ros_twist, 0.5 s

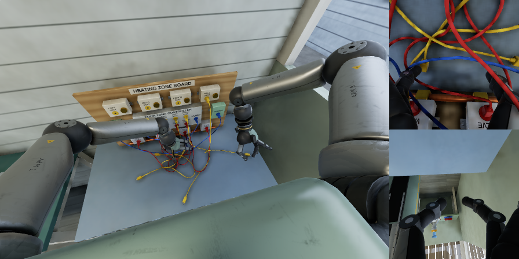R 328 -347 186, -57 -14 -81, 13 -99 8, 25, tips 0 -22 145, 23 102 129, 0 21 146, -23 103 129. L 545 8 39, 25 -6 -97, 11 99 -4, 109, tips 0 64 144, 23 -102 129, 0 -63 146, -23 -105 127. Base. Camera 128 -20 775, 58 -14 -80, -24 -97 0

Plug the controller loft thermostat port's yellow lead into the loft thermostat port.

right_twist: {linear: {x: 0.000, y: 0.000, z: 0.000}, angular: {x: 0.00, y: 0.00, z: 0.00}}
right_gripper: {position: 0.025}
right_thumb: {thumb_x: 0.000, thumb_y: 0.000, thumb_z: 0.000}
right_index: {index_x: 0.000, index_y: 0.000, index_z: 0.000}
right_middle: {middle_x: 0.000, middle_y: 0.000, middle_z: 0.000}
right_ring: {ring_x: 0.000, ring_y: 0.000, ring_z: 0.000}
left_twist: {linear: {x: -0.001, y: 0.003, z: 0.001}, angular: {x: 0.04, y: -0.01, z: 0.02}}
left_gripper: {position: 0.117}
left_thumb: {thumb_x: 0.000, thumb_y: 0.000, thumb_z: 0.000}
left_index: {index_x: 0.000, index_y: 0.000, index_z: 0.000}
left_middle: {middle_x: 0.000, middle_y: -0.006, middle_z: 0.001}
left_ring: {ring_x: 0.000, ring_y: -0.005, ring_z: -0.006}
cmd_vel: {linear: {x: 0.000, y: 0.000}, angular: {z: 0.000}}
